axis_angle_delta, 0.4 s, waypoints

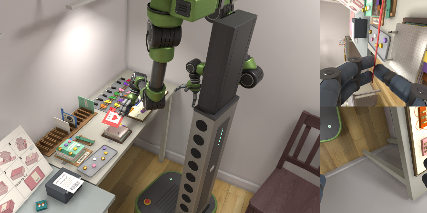R 190 -222 129, 41 0 -91, 91 0 41, 126, tips 0 -75 146, 12 74 147, -12 74 147. L 357 168 119, -21 92 -34, 8 -33 -94, 0, tips 0 8 145, 12 -6 147, -12 -6 146. Base. Camera -586 1140 1179, 47 -66 -59, -78 -62 8

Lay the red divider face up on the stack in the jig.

right index: 0.0 0.0 0.0; middle: 0.0 0.0 0.0
left position: -3.1 0.2 -2.4; rotation: 0.97 0.25 0.00 8.4; thumb: 0.0 -0.7 -0.3; index: 0.0 0.6 -0.2; middle: 0.0 0.6 -0.2
base: 0.0 0.0 0.0
